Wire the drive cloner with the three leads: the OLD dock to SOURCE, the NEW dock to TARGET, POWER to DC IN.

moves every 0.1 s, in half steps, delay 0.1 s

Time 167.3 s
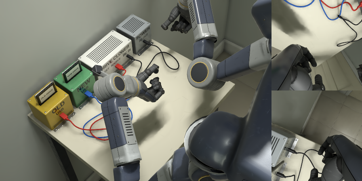C551 R510745511437571470549567556021t517522607i517573608m507543574r490541563l478539558e536724440 L501735452569506572500400508010t518471606i518435608m506457574r490460566l479461559e481739350

Rr500500502
hold
Rl501500501
Rr500499501
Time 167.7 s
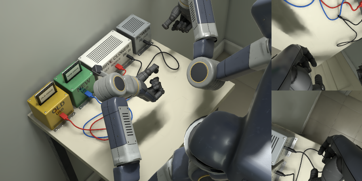C551 R510745510437571470549567556021t517522607i517573608m507543574r490541565l478539559e536724440 L501735452569506572500400508010t518471606i518435608m506457574r490460566l479461559e481739350

hold
L502500499
hold
hold
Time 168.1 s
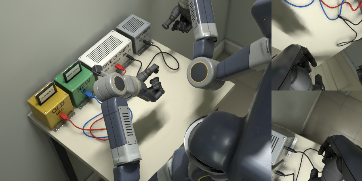C551 R510745510437571470549567556021t517522607i517573608m507543574r490540566l479539560e536724440 L501735452569506572500400508010t518471606i518435608m506457574r490460566l479461559e481739350

done
